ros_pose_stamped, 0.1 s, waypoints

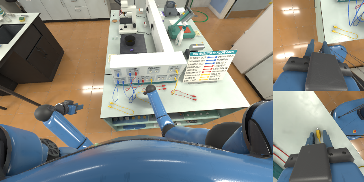R 431 -211 820, -19 -32 -93, -87 50 0, 30. L 382 360 1026, 48 -15 -87, -30 -95 0, 30. Base. Camera 97 -5 1669, 50 -4 -87, -8 -100 0
right_pose: {position: {x: 0.4308, y: -0.2114, z: 0.8195}, orientation: {x: 0.493, y: -0.849, z: 0.095, w: 0.164}}
right_gripper: {position: 0.0305}
left_pose: {position: {x: 0.3819, y: 0.3602, z: 1.0260}, orientation: {x: 0.955, y: -0.146, z: 0.256, w: 0.037}}
left_gripper: {position: 0.0295}
base: {forward: 0.0000, left: 0.0000, turn_left: 0.000}

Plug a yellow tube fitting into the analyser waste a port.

right_pose: {position: {x: 0.4307, y: -0.2114, z: 0.8178}, orientation: {x: 0.496, y: -0.848, z: 0.094, w: 0.163}}
right_gripper: {position: 0.0005}
left_pose: {position: {x: 0.3821, y: 0.3605, z: 1.0261}, orientation: {x: 0.955, y: -0.145, z: 0.255, w: 0.036}}
base: {forward: 0.0007, left: -0.0001, turn_left: 0.000}
